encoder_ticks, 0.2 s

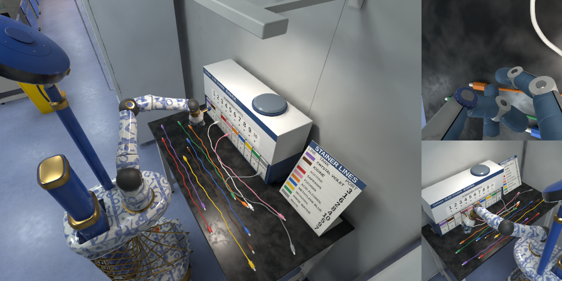R joints -73 56 -72 96 -93 -63 -80, 556 333 917, 27 41 -87, -47 -73 -49, 21, tips 0 28 102, 12 7 147, -12 7 146. Torso joints 481. Base. Camera 114 -739 1892, 31 64 -70, 88 -47 -3
1213,2687,1229,3140,986,1327,1132,21,0,28,102,12,7,147,-12,7,146,481,0,0,2048

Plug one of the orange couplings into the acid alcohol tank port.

1235,2672,1255,3136,981,1293,1032,21,0,28,102,11,7,147,-12,7,146,481,0,0,2048
